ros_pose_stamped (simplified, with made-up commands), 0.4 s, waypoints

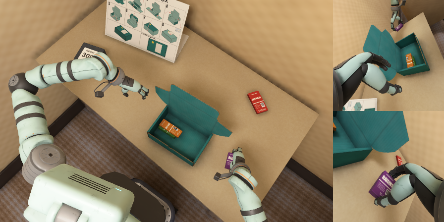R 473 -247 116, 0 0 -100, 96 30 0, 61, tips 12 4 105, 18 77 105, 4 78 105. L 440 201 259, 0 0 -100, -49 87 0, 53, tips 12 -6 105, 18 -72 106, 3 -73 106. Base. Camera 175 -142 1144, 30 22 -93, 57 -82 -1
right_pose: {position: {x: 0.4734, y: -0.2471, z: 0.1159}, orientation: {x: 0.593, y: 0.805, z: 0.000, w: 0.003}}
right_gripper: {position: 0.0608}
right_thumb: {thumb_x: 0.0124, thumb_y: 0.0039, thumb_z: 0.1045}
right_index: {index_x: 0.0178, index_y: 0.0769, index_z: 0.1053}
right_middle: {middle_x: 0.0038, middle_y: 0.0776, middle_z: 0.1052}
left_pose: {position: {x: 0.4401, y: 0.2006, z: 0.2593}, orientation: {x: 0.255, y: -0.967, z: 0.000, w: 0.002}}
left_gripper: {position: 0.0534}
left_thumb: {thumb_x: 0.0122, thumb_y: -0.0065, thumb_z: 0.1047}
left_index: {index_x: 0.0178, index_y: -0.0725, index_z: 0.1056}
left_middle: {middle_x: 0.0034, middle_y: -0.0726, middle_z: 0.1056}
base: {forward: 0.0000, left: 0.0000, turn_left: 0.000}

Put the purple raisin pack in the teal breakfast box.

right_pose: {position: {x: 0.4515, y: -0.1406, z: 0.1290}, orientation: {x: 0.659, y: 0.752, z: 0.000, w: -0.002}}
right_gripper: {position: 0.0460}
right_thumb: {thumb_x: 0.0135, thumb_y: 0.0243, thumb_z: 0.1031}
right_index: {index_x: 0.0175, index_y: 0.0636, index_z: 0.1052}
right_middle: {middle_x: 0.0037, middle_y: 0.0712, middle_z: 0.1050}
left_pose: {position: {x: 0.4400, y: 0.2005, z: 0.2597}, orientation: {x: 0.255, y: -0.967, z: 0.001, w: 0.002}}
left_gripper: {position: 0.0536}
left_thumb: {thumb_x: 0.0123, thumb_y: -0.0066, thumb_z: 0.1047}
left_index: {index_x: 0.0178, index_y: -0.0726, index_z: 0.1056}
left_middle: {middle_x: 0.0035, middle_y: -0.0727, middle_z: 0.1056}
base: {forward: -0.0001, left: 0.0000, turn_left: 0.000}
